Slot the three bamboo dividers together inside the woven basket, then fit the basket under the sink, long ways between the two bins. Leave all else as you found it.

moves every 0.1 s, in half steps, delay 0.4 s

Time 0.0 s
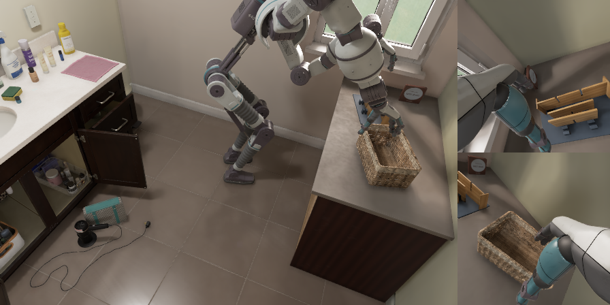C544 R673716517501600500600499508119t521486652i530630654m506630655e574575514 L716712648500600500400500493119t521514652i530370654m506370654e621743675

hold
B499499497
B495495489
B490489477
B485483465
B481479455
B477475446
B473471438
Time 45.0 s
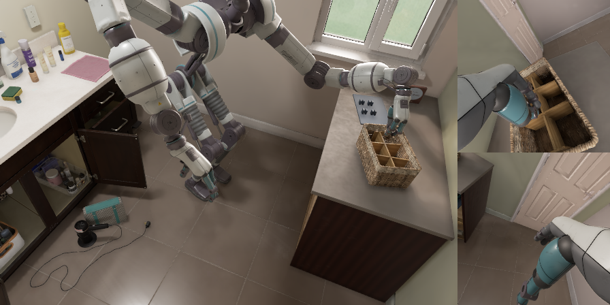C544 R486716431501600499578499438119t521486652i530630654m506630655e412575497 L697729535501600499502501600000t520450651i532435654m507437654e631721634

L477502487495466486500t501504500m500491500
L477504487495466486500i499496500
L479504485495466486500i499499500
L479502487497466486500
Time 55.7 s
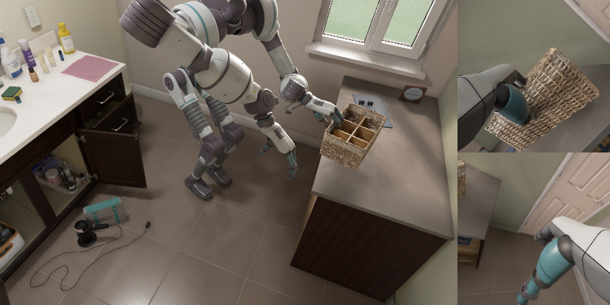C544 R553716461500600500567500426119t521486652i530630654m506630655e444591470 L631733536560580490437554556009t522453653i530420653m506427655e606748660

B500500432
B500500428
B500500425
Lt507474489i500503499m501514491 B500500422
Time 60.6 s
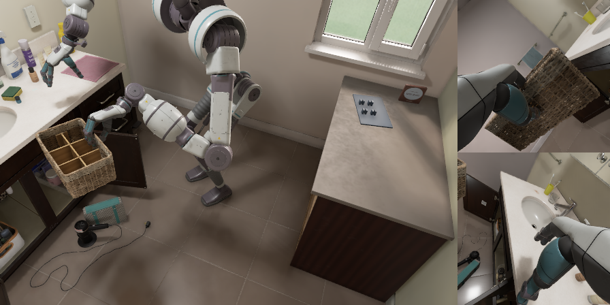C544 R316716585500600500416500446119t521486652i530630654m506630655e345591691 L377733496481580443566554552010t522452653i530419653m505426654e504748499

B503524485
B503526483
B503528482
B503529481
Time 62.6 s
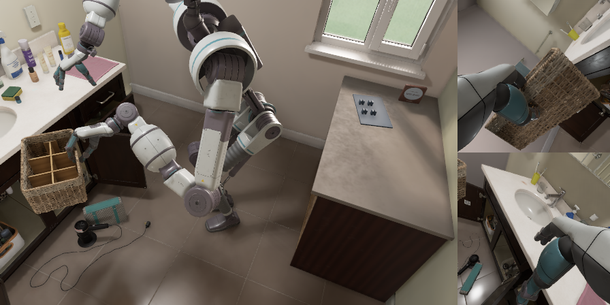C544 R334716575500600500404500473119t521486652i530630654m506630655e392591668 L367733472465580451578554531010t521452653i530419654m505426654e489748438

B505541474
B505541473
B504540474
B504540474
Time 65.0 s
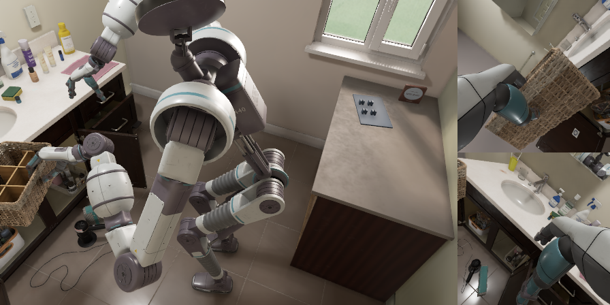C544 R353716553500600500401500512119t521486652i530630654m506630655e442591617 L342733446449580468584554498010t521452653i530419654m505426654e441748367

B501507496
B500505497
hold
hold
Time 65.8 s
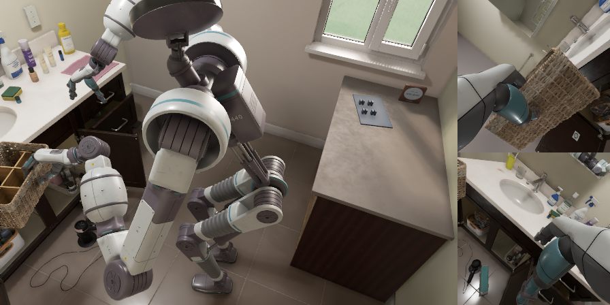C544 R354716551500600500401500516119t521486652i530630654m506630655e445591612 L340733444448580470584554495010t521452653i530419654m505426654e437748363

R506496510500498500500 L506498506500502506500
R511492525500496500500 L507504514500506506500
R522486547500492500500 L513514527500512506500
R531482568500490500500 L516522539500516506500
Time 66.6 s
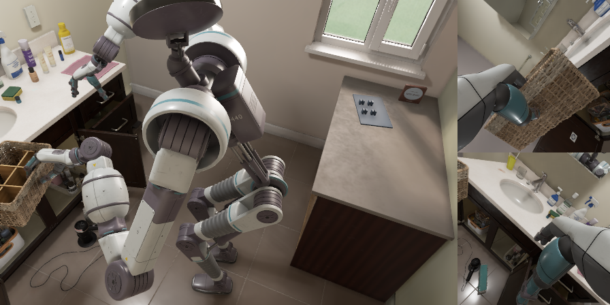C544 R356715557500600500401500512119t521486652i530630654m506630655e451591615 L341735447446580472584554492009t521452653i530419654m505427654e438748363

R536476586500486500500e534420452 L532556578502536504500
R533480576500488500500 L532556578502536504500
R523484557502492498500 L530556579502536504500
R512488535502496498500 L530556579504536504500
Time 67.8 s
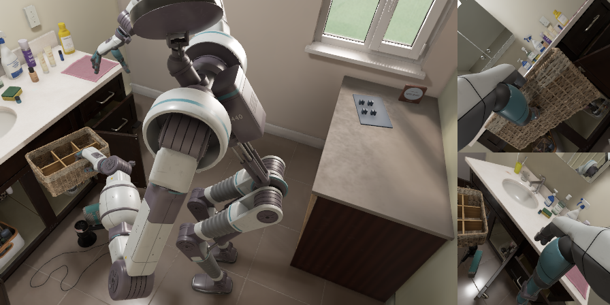C544 R371705594500600500400500492119t521486652i530630654m506630655e473567604 L360773498443581515557552436009t521453653i530419654m505426654e438748362

L511516531504516502500e493504512
L507506518506508502500e502504508
L504498508506504504500e508504504
L502494504e512506501
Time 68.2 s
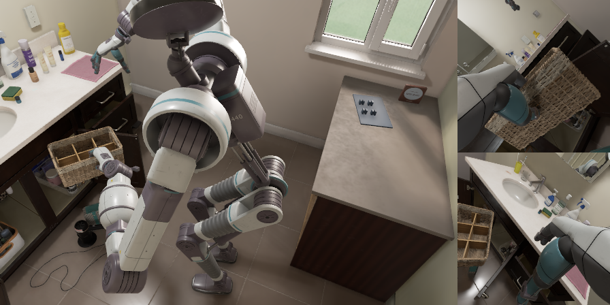C544 R371705594500600500400500492119t521486652i530630654m506630655e473567604 L365783512448581527543552426010t521452653i530419654m505426654e432747366

Le514508501
L502494500506500502500
L500492500508500502500
L500492498508500502500
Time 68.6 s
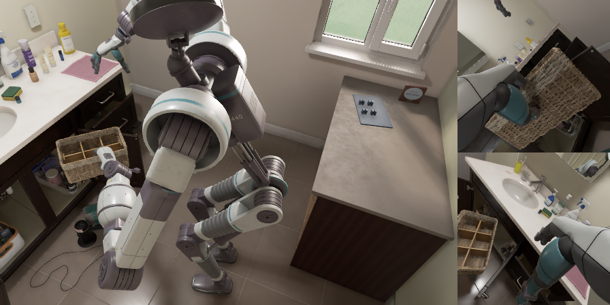C544 R371705594500600500400500492119t521486652i530630654m506630655e473567604 L366786515449581530538552424009t521452653i530420654m505426654e430747367

R500500498
L502494500506500502500
hold
hold
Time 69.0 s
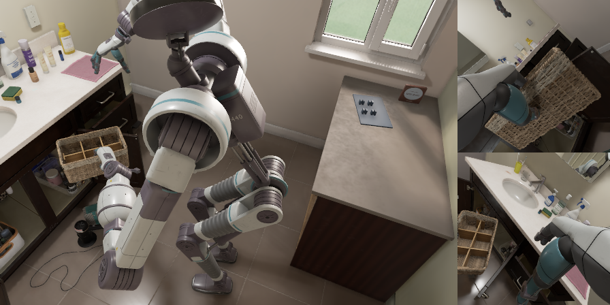C544 R371705594500600500400500492119t521486652i530630654m506630655e473567604 L366786516450581531538553424009t521452653i530420654m505426654e431747367

R502498498
hold
R502502500 L502496500e514510503
R500510500 L502504500e528524507
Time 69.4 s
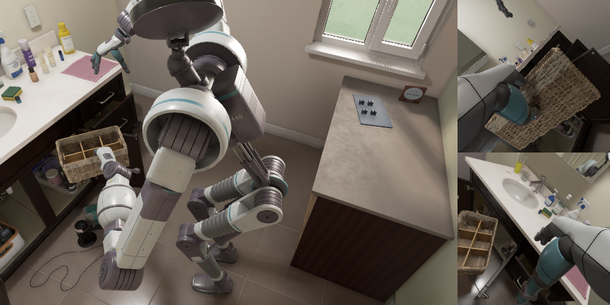C544 R371705593500600500400500492119t521486652i530630654m506630655e473567605 L366786516451581532539553425009t521453653i530420654m505426654e431747367

R500518500e498518504 L502514498e542540510
R502528500e498528504 L504524498e546552510
R502536498e500538506 L504530498e545560512
R502544498e503550514 L502538500e545564514
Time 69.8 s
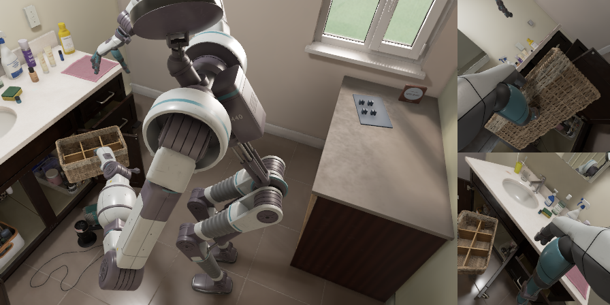C544 R371706593500600500400500492119t521486652i530630654m506630655e473568605 L366786516450581532539553425009t521453653i530420654m505426654e432749367

R500550500e509562524 L502546500e547566516
R500552500e509566526 L500548500e543564516
R502550500e507560520 L502544500e539562514
R500544500e505550512 L502538498e533558512
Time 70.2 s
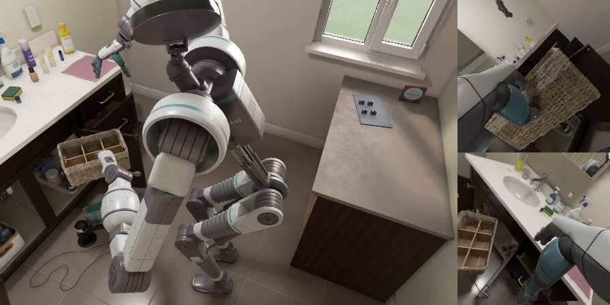C544 R371712593500600500400500492119t521486652i530630654m506630655e473573606 L366792516451581532539553425009t521453653i530420654m505426654e437756368

R502542498e502548508 L500536498e530556509
R502542498500500498500e502548508 L500536498e528556511
R500544500e504550510 L502538500e528556511
R500544500e504550510 L502540500e528556511
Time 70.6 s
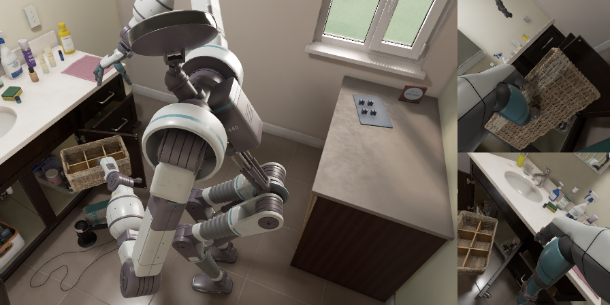C544 R371724593500600500400500492119t521486652i530630654m506630655e475589611 L367805516451581532539553425009t521453653i530420654m505426654e444771371

R500542500e502546506 L502538500506500502500i499504499e526556511
R500542500e502546506 L502538498e526556511
R500544500e502548506 L500538500e526556511
R500542500e502544504 L500536500e522556511
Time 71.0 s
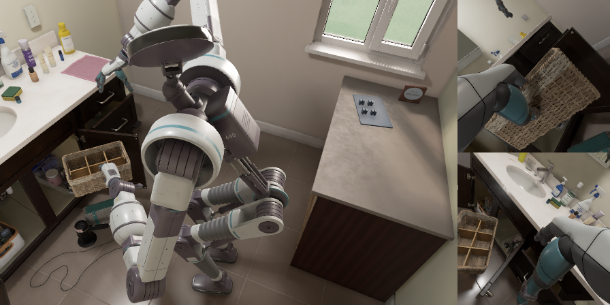C544 R371734593501600500400501492119t521486652i530630654m506630655e475600613 L366814516451581532539553425009t521453653i530420654m505426654e447782372

R502542500e502544502 L502536500e522556511
R502542498e502546502 L500536498e522556509
R500542498e500546502 L500538498e522556511
R500544500e502548504 L500538500e524556511
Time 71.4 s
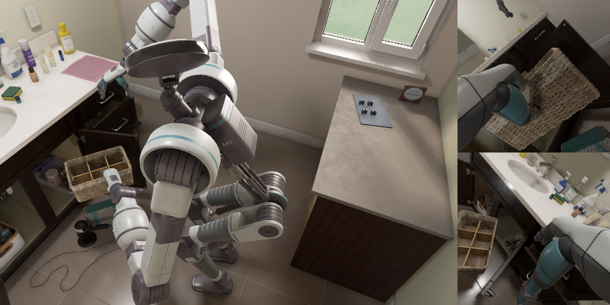C544 R371743593501600500400501492119t521486652i530630654m506630655e475610614 L366824516451581532539553425009t521452653i529420654m505426654e449793373

R500542500e502544500 L502536500e522556511
R502542500e500542498 L502534500e520558511
R502540500e500542496 L500536500504500504500e522558511
R500542500e502544500 L500540498e523558513
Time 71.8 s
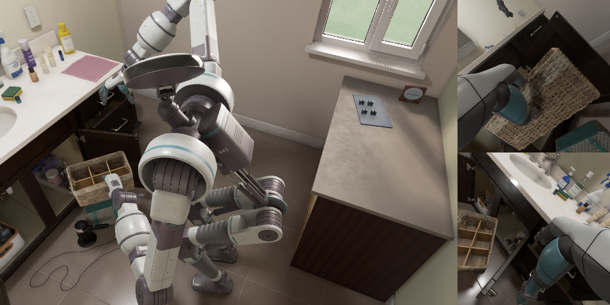C544 R371751593501600500400501492119t521486652i530630654m506630655e476617615 L366832516451581532539553425009t521452653i529420654m505426654e450801374

R500542500500500502500e502544500 L500538498e523556513
R502538500e500536494 L500532500e522554511
R502528498e497522482 L500522500e520552511
R502518498e495512482 L502514498e522544511
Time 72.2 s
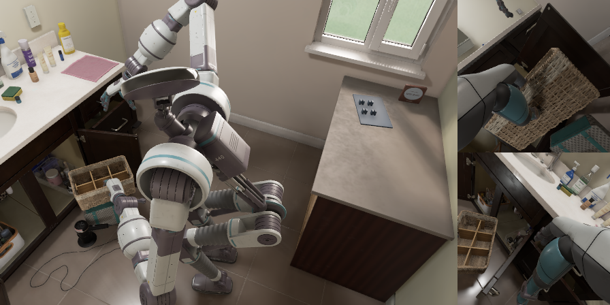C544 R371762593501600500400501492119t521486652i530630654m506630655e477629615 L366842516451581532539553425009t521452653i529420654m505426654e453816376

R500508498e500508490 L500504498506500506500e523526513
Le519510513
R502500500 Le514502509
Le512500509
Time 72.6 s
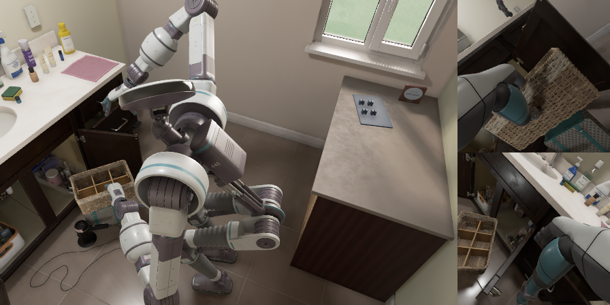C544 R371769593500600500400500492119t521486652i530630654m506630655e477635612 L366849516451581532539553425009t521452653i529420654m505426654e455827377

Le512502507
Le510502506
Le510502506
Le510502506
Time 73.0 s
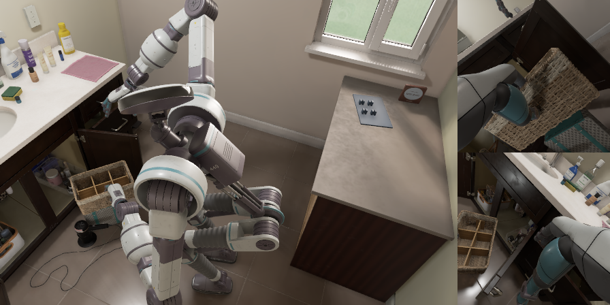C544 R371769593500600500400500492119t521486652i530630654m506630655e477635612 L366850516450581532538554425009t521452653i529420654m505426654e456828378

L498496500e504500506
L492496502504502502500e488498503
L478494505504506502500e462494498
L459494512504512504500e424486490
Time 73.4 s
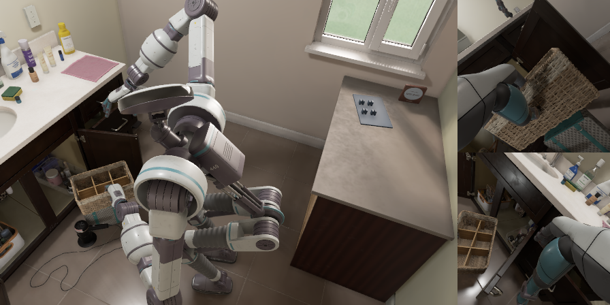C544 R371770593500600500400500492119t521486652i530630654m506630655e477636612 L366850516450581532538554425009t521452653i529420654m505426654e456828378

R500500500 L443496517502516504500t505475490e390476487
L425496519502520502500e376468492
L411496518504524502500e378464500
L403494520506524502500e376456504
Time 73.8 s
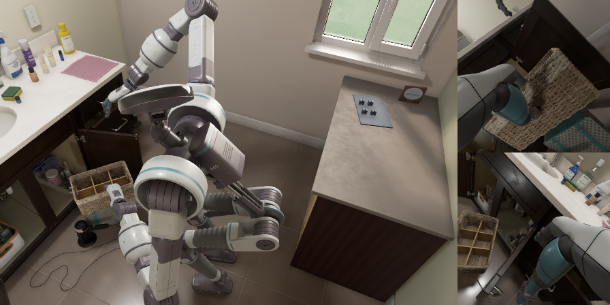C544 R371770593500600500400500492119t521486652i530630654m506630655e477636612 L363850517452581533537553423009t521453653i529420654m505426654e447826376

L401494519506524502500e372446506
L399492519506524502500e369436512
L401492517506520502500e375430514
L413492512506514502500e393434515
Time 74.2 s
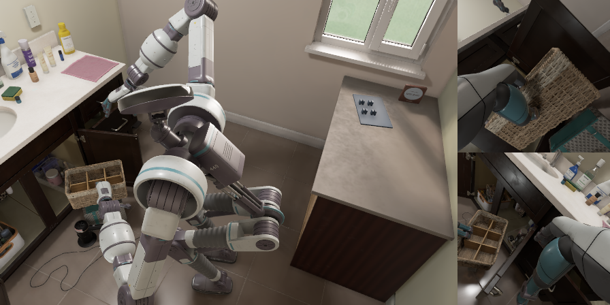C544 R371770593500600500400500492119t521486652i530630654m506630655e477636612 L346851521457582538524552418009t521452653i529420654m505426654e420819375

L426492509506510502500e401430511
L434492507506508502500e400418507
L442492503e408418508
L452494500e424426508
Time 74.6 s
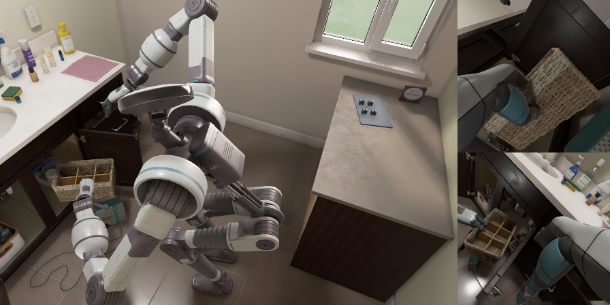C544 R371770593500600500400500492119t521486652i530630654m506630655e477636613 L326851526463582545511552415009t521452653i529420654m505426654e395805379

L456492500e443444511
L454488500504500502500e473478519
L440486501504496500500e501516530
L424486502506490500500e510534539
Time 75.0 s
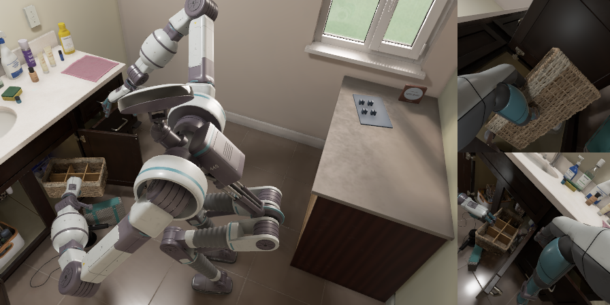C544 R371770593500600500400500492119t521486652i530630654m506630655e477636613 L312851527465581547507552415009t521452653i529420654m505426654e377790381

L436490501506486500500e497512530
L468490507506486500500e479480515
L489486516508490502500e457440512
L491488512506490502500e437408517
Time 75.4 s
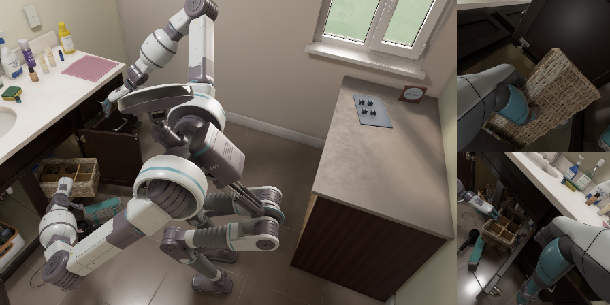C544 R371770593500600500400500492119t521486652i530630654m506630655e477636613 L299851527464582545509551415010t521452653i529420654m505426654e372786386

L490490508506488502500e443414521
L486484509506484502500e451420528
L491492514504476500500e458432544
L495494526506470502500e463438560
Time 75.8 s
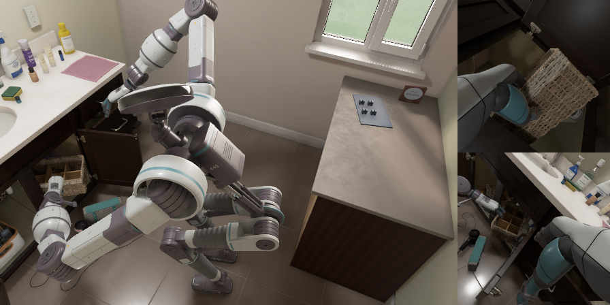C544 R371770593500600500400500492119t521486652i530630654m506630655e477636613 L290851527461582542517551416009t521452653i529419654m505427654e363774390

L500494536504466502500e473456569
L508494542504464502500e485480569
L512494547502464502500e493496570
L514494545502466502500e501510566
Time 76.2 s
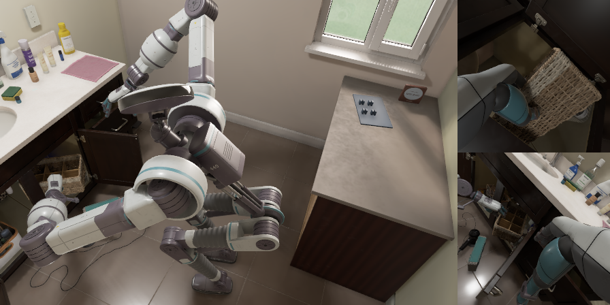C544 R371770593500600500400500492119t521486652i530630654m506630655e477636613 L287850530455581537529552420010t521453653i529420654m505426654e352756401

L514492543504468504500e510530551
L514490541506472504500e529578523
L510492535504472504500e550618504
L503494524504470504500e557620513
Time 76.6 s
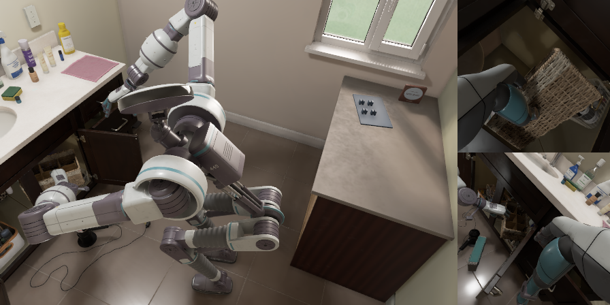C544 R371770593500600500400500492119t521486652i530630654m506630655e477636613 L287851538448582524548552429010t521453653i529420654m505426654e349753416

L497492518504470506500e553594526
L495490512506474506500e545572528
L496492504504480508500e535556520
L498494500504486508500e527542515
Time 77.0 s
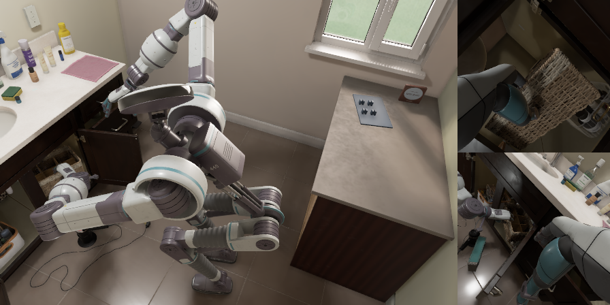C544 R371770593500600500400500492119t521486652i530630654m506630655e477636612 L290851545445582512563551441010t521453653i529420654m505426654e357771421

L498494500504492506500e518528509
hold
L502492502502500508500
hold
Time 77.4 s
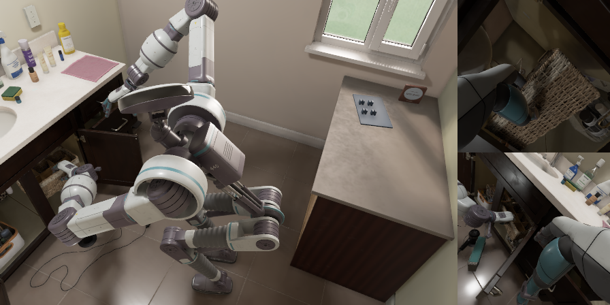C544 R371770593500600500400500492119t521486652i530630654m506630655e477636613 L289851546443582502572551453010t521453653i529420654m505426654e364782426

L502492500
hold
hold
L500492500502500506500
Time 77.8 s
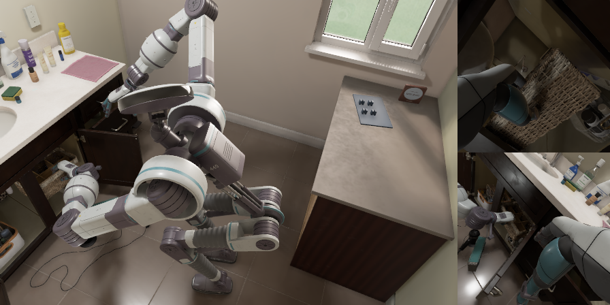C544 R371770593500600500400500492119t521486652i530630654m506630655e477636613 L288851546443582501573551455010t521453653i529420654m505426654e365783426

hold
L500492500
hold
hold
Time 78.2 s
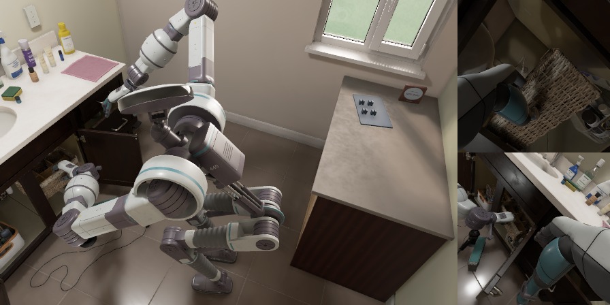C544 R371770593500600500400500492119t521486652i530630654m506630655e477636613 L288850546442582501573552455010t521453653i529420654m505426654e365783426

L496492496502498506500e508512498
L492492490502494506500e516522499
L485494481502488506500e522532503
L479494475504482506500e528538505
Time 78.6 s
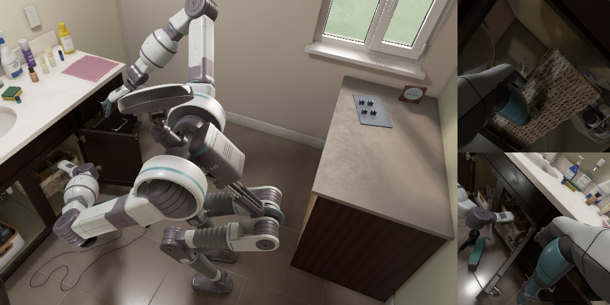C544 R371770593500600500400500492119t521486652i530630654m506630655e477636613 L288850546442582501573552455010t521453653i529420654m505426654e365783426

L473492469504480506500e530538505
L472492463502482506500e532538501
L470494451502488506500e527532483
L475496441t505474489e514520461
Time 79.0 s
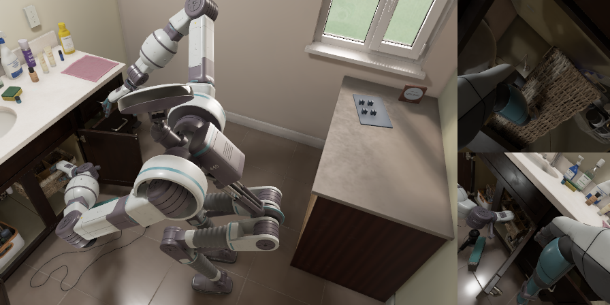C544 R371770593500600500400500492119t521486652i530630654m506630655e477636613 L286850544442582498574552458010t521453653i529420654m505426654e367786426

L475496435e500506448
L477500439e496500450
L480518447e502504464
L486538461e509512482
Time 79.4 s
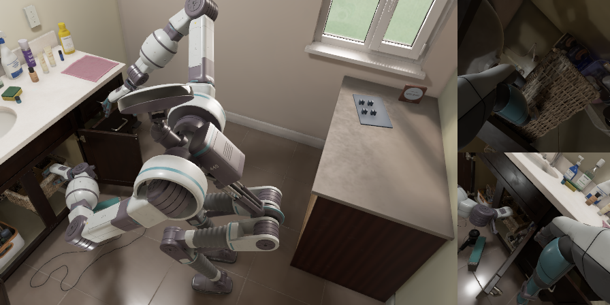C544 R371770593500600500400500492119t521486652i530630654m506630655e477636613 L280850536443582492579552468010t521453653i529420654m505426654e373793426

L493558480
L498568492
L504572500
L502570500
